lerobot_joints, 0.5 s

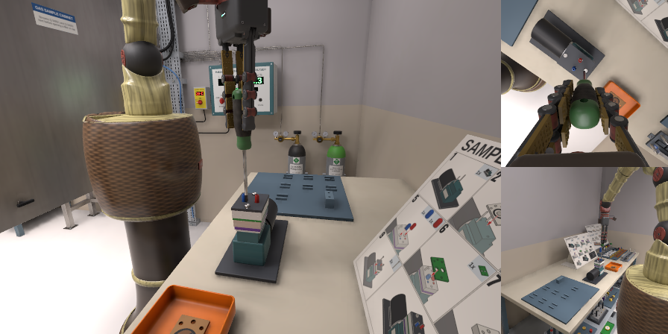R joints 53 17 28 83 0 52 -80, 399 -480 301, -1 1 -100, 47 -88 -1, 30. Torso joints 412. Camera 426 -908 336, -4 96 -28, 100 3 -3
{"j1.pos": 52.5, "j2.pos": 17.0, "j3.pos": 28.1, "j4.pos": 83.2, "j5.pos": -0.1, "j6.pos": 52.0, "j7.pos": -80.3, "grip.pos": 23, "t1.pos": 411.7}

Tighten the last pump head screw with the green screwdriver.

{"j1.pos": 52.4, "j2.pos": 17.3, "j3.pos": 28.1, "j4.pos": 82.9, "j5.pos": -0.1, "j6.pos": 51.9, "j7.pos": -146.8, "grip.pos": 0, "t1.pos": 411.7}
